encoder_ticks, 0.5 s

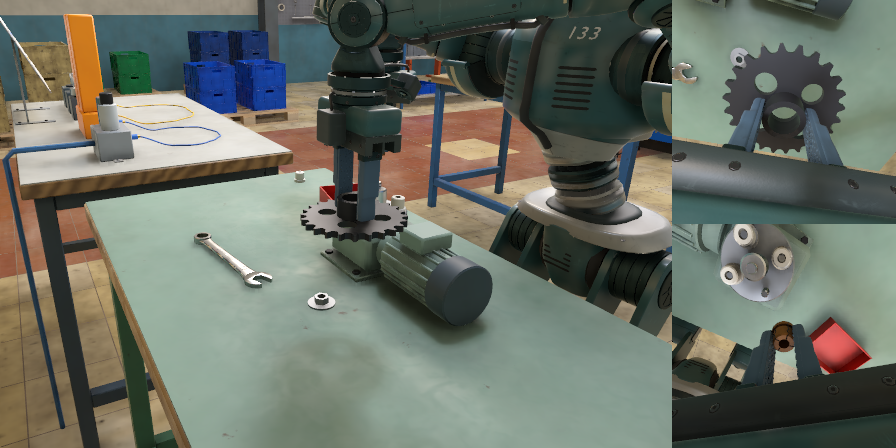R joints 111 42 -99 122 -74 87 -144, 361 -130 185, 1 0 -100, 67 -74 1, 20. L joints 115 18 -119 71 -61 79 44, 554 112 183, 1 -1 -100, 0 100 -1, 42. Torso joints 405. Base. Camera 885 651 405, -46 -81 -37, -87 49 1
3311,2521,927,3432,1204,3033,414,20,3354,2254,693,2861,1354,2942,2552,42,405,0,0,2048

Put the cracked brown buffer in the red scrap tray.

3356,2814,881,3561,1186,3089,359,0,3357,2254,694,2862,1354,2944,2553,32,406,0,0,2048
